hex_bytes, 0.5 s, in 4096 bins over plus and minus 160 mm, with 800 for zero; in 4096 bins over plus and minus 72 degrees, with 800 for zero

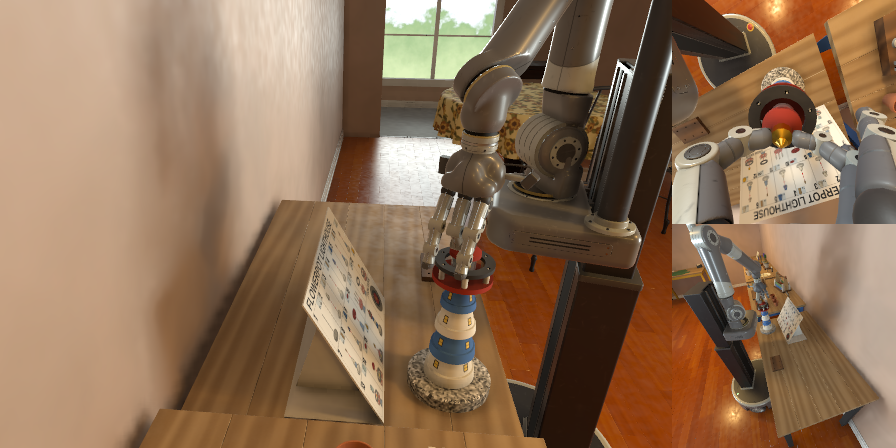R 241 421 805, 0 100 0, -57 0 -83, 21, tips 0 -26 158, 30 101 174, 0 19 160, -30 95 176. Base. Camera 759, 0 43 90, 100 -1 0

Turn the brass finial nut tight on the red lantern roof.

7EF7F28017F77F4DE2F55800800800800800800800800800800800800800800800
